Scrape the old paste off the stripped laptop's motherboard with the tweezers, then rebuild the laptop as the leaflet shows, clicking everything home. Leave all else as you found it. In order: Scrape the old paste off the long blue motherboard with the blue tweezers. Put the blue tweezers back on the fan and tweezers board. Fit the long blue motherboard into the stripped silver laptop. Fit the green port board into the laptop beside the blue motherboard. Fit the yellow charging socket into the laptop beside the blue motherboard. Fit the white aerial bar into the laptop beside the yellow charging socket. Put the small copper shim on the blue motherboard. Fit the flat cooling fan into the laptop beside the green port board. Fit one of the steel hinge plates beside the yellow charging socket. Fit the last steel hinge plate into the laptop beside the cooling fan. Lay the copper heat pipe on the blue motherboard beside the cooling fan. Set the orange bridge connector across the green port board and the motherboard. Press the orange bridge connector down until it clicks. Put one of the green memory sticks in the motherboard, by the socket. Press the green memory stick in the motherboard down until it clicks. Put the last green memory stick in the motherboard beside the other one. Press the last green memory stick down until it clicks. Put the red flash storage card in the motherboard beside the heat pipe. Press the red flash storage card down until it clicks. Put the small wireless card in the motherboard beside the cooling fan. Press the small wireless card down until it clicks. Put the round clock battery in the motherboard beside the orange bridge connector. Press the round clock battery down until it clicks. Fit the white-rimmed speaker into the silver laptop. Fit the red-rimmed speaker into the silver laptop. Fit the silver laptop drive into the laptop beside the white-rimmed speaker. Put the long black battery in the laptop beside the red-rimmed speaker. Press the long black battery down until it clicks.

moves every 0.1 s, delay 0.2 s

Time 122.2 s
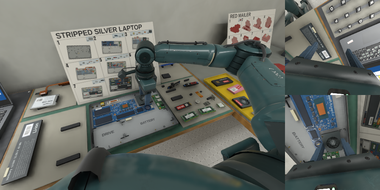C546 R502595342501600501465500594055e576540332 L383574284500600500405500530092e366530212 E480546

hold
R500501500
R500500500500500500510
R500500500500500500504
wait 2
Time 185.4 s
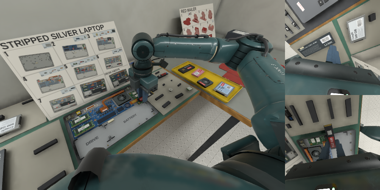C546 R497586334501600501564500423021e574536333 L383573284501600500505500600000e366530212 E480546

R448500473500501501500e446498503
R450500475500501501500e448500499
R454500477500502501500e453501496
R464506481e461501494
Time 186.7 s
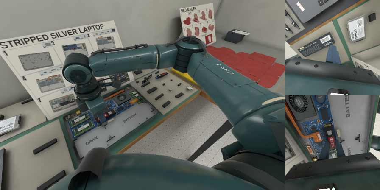C546 R459592315500600501561501421021e532537334 L383572284501600500505500600000e366530212 E480546

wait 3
R500501500
R500503500
R500505500
R500505500
R500505500
R500505500
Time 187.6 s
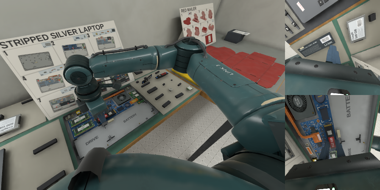C546 R459593315500600501561501421021e532538334 L383572284501600500505500600000e366530212 E480546

hold
hold
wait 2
R500500500499501500510
R500500500499501500504
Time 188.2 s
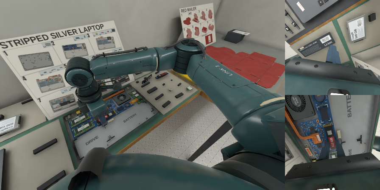C546 R459594316500600501561501421021e532538334 L383572284501600500505500600000e366530212 E480546

R500500500500500500500
hold
hold
R500496500
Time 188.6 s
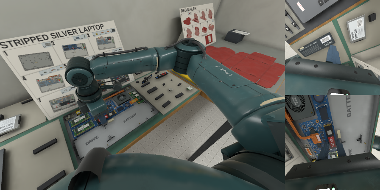C546 R459594315500600501561501421025e532539334 L383572284501600500505500600000e366530212 E480546

R500493500500500500475
R500494500
hold
hold
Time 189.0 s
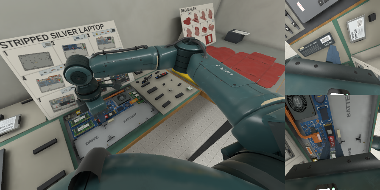C546 R459592315500600501561501421012e532538334 L383572284501600500505500600000e366530212 E480546

R501500501
R506501505
R510502508
R509504507
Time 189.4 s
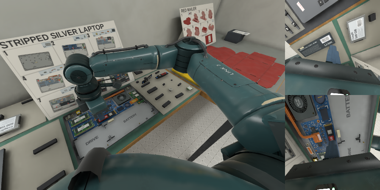C546 R460592316500600501561501421000e533538334 L383572284501600500505500600000e366530212 E480546

R505505504500500499500
hold
hold
hold
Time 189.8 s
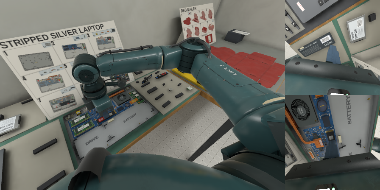C546 R463593318500600501561500421000e536538335 L383572284501600500505500600000e366530212 E480546

R500506500
R500511500
R501515500
R501518500
hold
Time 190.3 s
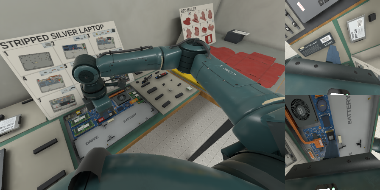C546 R463594319500600501561501421000e536539335 L383572284501600500505500600000e366530212 E480546

hold
R501518500
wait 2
R501508500
R502497501
R508484504499497500500
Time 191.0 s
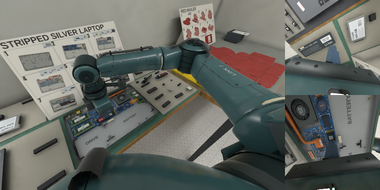C546 R463594319500600501561501421000e536539335 L383572284501600500505500600000e366530212 E480546

R517473507500492500537
R534480515500485500500e535486504
R549492522500479500500
R557499525500477500500
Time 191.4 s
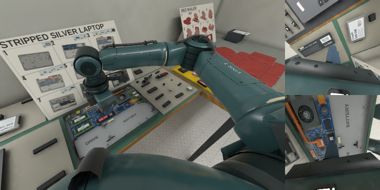C546 R467588320500600501565500424001e540536336 L383572284501600500505500600000e366530212 E480546

R557500525500476500500
R557501525500475499500
R557501525500475499500e557498485
R556500525500475500500
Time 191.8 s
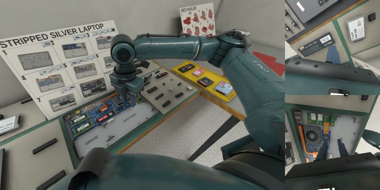C546 R489585330500600501586501449037e564535335 L383572284501600500505500600000e366530212 E480546

R556500525500475500500
R556501525500476499500
R557500526500476499500
R557500526500475500500
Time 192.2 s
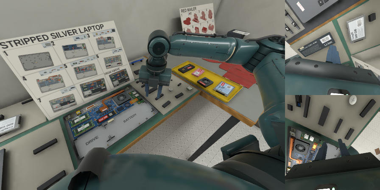C546 R514586340500600501599500483037e588535327 L383572284501600500505500600000e366530212 E480546

R556500525500475500500
R554500524500476499500e526498477
R551500523500477499500e521497479
R543501520501481500500e516498483
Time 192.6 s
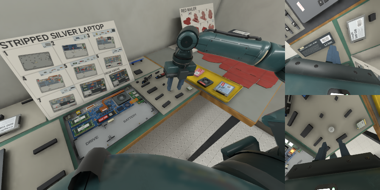C546 R538586351500600500598500519037e604536315 L383572284501600500505500600000e366530212 E480546

R534502516501485500500
R521505510500490499500
R510508505500495499500
hold
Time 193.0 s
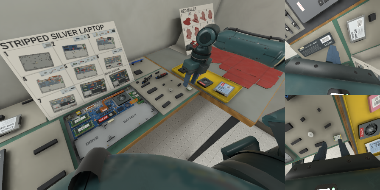C546 R557587359500600500589500545037e611536307 L383573284501600500505500600000e366530212 E480546

R501502500
hold
hold
hold
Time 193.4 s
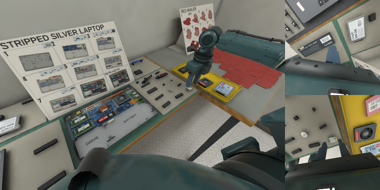C546 R560589360501600500587499549037e612537307 L383573284501600500505500600000e366530212 E480546

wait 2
R500508500
R500516500
R500517500
R500513500
R500507500
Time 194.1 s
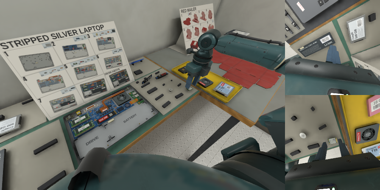C546 R560592360501600500587499549037e612537307 L383573284501600500505500600000e366530212 E480546

hold
hold
R500500500500500500481
hold
hold
